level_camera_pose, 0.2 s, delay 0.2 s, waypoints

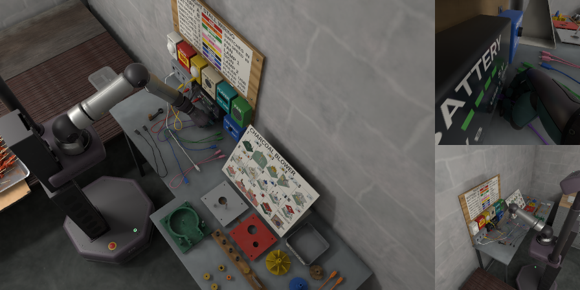R -9 1637 1087, 47 83 29, 58 -5 -81, 0, tips 18 35 106, 19 54 108, 7 43 64, -10 41 57, -22 41 52. Base. Camera 1634, 1 87 50, 100 -1 0
R498909522547583529558495419000t500500500i500500500m500500500r500500500l500500500 B500500500

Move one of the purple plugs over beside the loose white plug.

R495909515548583528558494419000t500510496i501491494m500501499r499502498l500501499
